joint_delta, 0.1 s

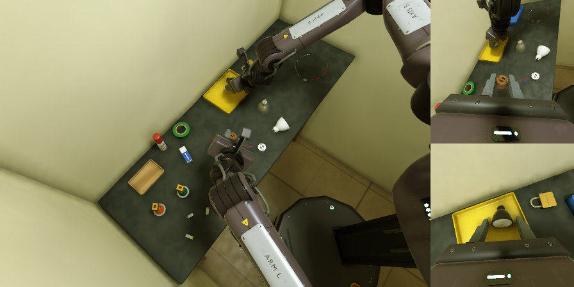R joints 74 93 -107 100 -40 -38 -30, 395 -612 837, 29 -52 -81, -87 -48 0, 60. L joints 73 -11 -86 58 -44 13 -152, 442 -329 954, -16 -77 -62, -82 45 -35, 27. Torso joints 741. Camera 494 -12 1613, 0 -41 -91, -99 10 -5

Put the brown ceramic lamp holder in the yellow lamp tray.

R520536535553434497514500 L500501500502500499500490
